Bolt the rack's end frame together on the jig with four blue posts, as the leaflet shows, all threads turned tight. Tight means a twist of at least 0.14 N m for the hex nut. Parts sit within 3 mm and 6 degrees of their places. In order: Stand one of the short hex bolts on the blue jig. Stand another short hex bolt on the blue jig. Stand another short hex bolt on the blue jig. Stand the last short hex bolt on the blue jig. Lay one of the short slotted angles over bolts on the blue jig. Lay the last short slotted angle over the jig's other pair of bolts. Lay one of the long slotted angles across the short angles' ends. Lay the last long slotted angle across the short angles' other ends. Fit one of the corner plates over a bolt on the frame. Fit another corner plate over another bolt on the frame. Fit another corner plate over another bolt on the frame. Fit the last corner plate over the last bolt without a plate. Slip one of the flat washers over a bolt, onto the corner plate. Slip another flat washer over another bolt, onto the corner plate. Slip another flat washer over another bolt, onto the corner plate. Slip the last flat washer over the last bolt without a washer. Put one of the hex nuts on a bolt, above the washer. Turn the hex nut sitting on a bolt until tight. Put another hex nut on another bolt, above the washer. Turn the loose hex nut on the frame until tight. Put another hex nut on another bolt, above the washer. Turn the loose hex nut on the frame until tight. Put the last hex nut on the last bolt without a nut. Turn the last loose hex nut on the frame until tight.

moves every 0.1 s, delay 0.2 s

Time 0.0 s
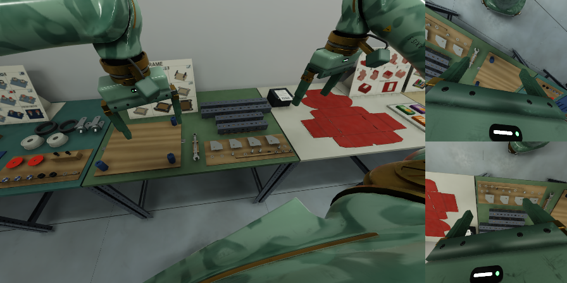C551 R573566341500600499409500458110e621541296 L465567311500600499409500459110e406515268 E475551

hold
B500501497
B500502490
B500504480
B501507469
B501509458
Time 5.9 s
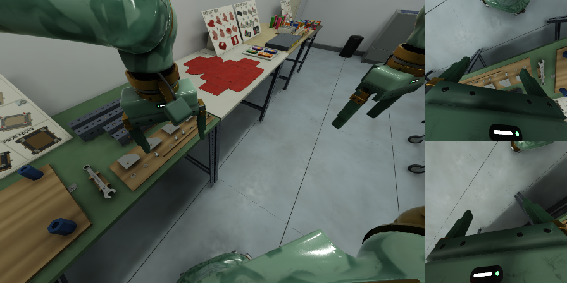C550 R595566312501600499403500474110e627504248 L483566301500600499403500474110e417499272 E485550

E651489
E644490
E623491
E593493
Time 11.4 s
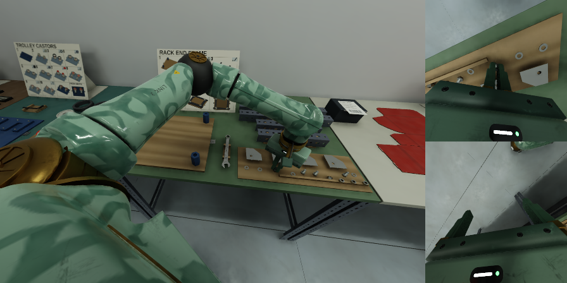C546 R620567193500600499427500568110e583506131 L556613320499600500427499568006e489536337 E542546

L496454501
L485453507500501500500
L472461515
L460476522499502500500
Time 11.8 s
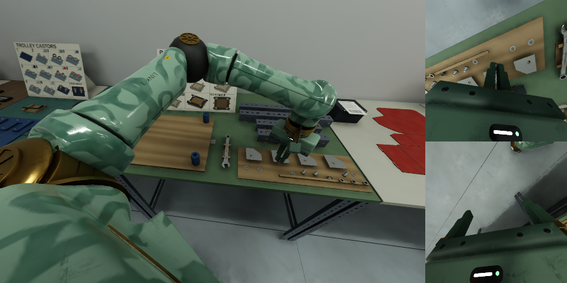C546 R620567193500600499427500568110e583506131 L555598321500600500427500568006e487528337 E542546

L454491526499503500500
L450499528500503501500
L449500529500503501500
L449500528500503501500
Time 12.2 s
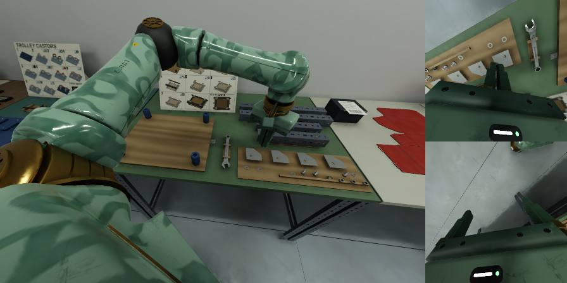C546 R620567193500600499427500568110e583506131 L539589330501600500429501571006e470523341 E542546

L449501528500503501500
L450501528500503501500
L450500528500503501500
L449500528501503501500
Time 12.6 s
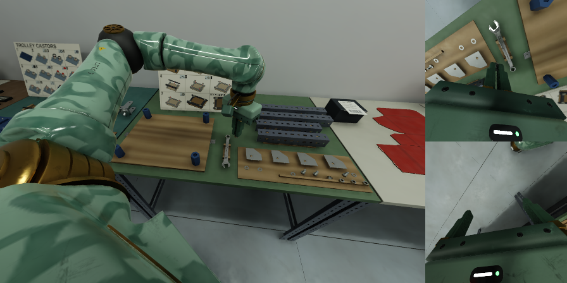C546 R620567193500600499427500568110e583506131 L518589342500600500432501574006e448526344 E542546

L449501528501503501500
L449501528500503501500
L449501528500503501500
L450500528500503500500
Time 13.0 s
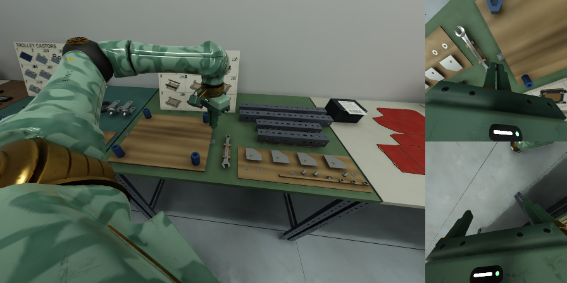C546 R620567193500600499427500568110e583506131 L498589354500600500436500577006e428531341 E542546

L449500528500503500500
L449501528500503501500
L449501528501503501500
L449501528501503501500
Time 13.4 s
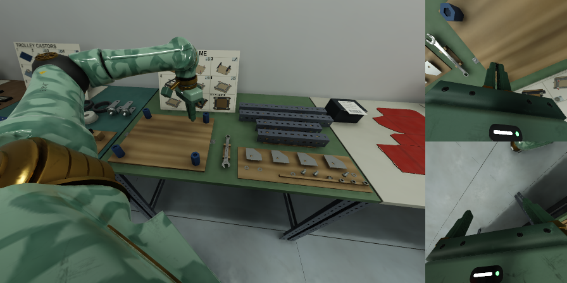C546 R620567193500600499427500568110e583506131 L477589365501600499439501580006e413536335 E542546

L449501528500503501500
L449500528500503501500
L450500528500503501500
L449501528501503501500
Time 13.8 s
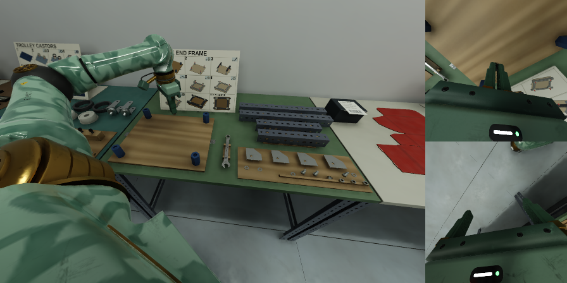C546 R620567193500600499427500568110e583506131 L457590377501600499443501582006e404540329 E542546

L450501528501503500500
L450500528501503500500
L450500528501503501500
L452502526501503501500
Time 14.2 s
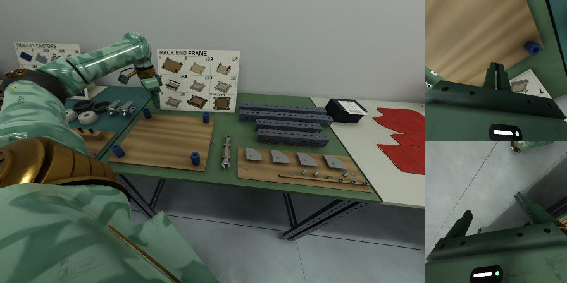C546 R620567193500600499427500568110e583506131 L437590389501600499447501585006e400542326 E542546

L457505523501502501500
L471510516501501501500
L485514508501501501500
L495510503
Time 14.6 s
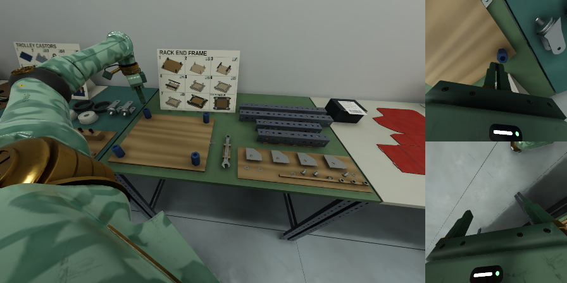C546 R620567193500600499427500568110e583506131 L418591400501600499450501587006e402541328 E542546

hold
hold
hold
hold
hold
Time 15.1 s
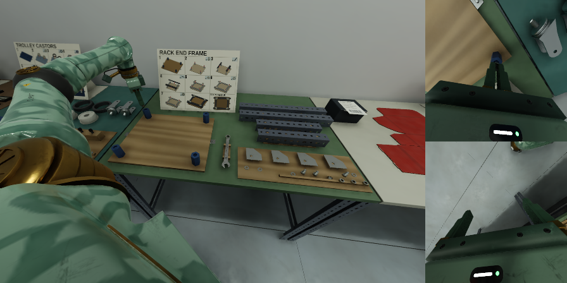C546 R620567193500600499427500568110e583506131 L416595401501600500451500587006e403542329 E542546

hold
L501501500500506500500
L501502501500513500500
L501503501500517500500
L501503501500517500500
L501503501500517500500
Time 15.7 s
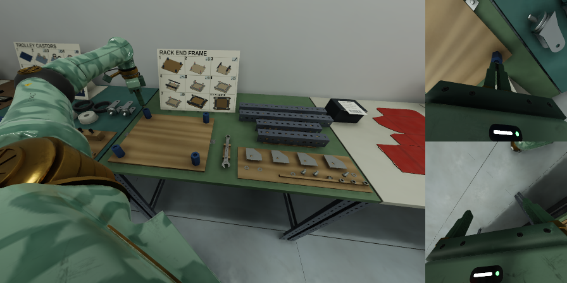C546 R620567193500600499427500568110e583506131 L416595401501600500461500592006e404542329 E542546

L501504501500517500500
L500505501500517500500
L500506501500516500500
L500508501500512500500
